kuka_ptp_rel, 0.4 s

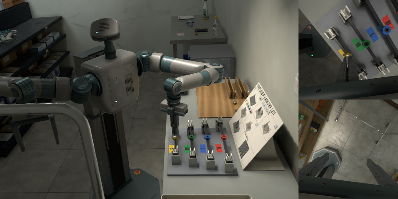R joints 61 124 -43 128 -64 97 -135, 220 -566 283, 0 0 -100, -54 -84 0, 128. L joints 86 20 -81 119 90 -99 -162, 468 18 124, 0 0 -100, 99 17 0, 3. Torso joints 696. Base. Camera 1255 -946 974, -62 63 -47, 74 67 -8

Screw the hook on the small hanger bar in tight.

L: PTP_REL {A1 -0.13, A2 0.34, A3 0.15, A4 0.21, A5 -0.07, A6 0.26, A7 -0.24}
L: GRIP(21.4)
